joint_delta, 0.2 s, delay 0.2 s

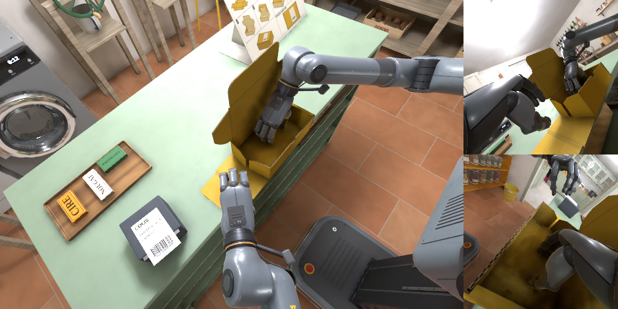R joints 36 37 -37 105 76 -77 -36, 519 -41 19, -2 -1 -100, 2 100 -1, 50, tips 17 13 124, 27 80 125, 6 80 124, -16 80 121. L joints -27 75 -10 135 23 6 34, 463 196 108, 49 -47 -74, -57 47 -68, 33, tips 16 -22 124, 26 -71 124, 6 -71 124, -15 -71 121. Torso joints 646. Base. Camera 311 339 646, 37 -32 -87, -75 -65 -8

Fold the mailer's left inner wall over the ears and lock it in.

R495494492483493511486501t500500500i500500500m500500500r500500500 L364363484412440720372499t500500500i500500500r500500500 B500500500
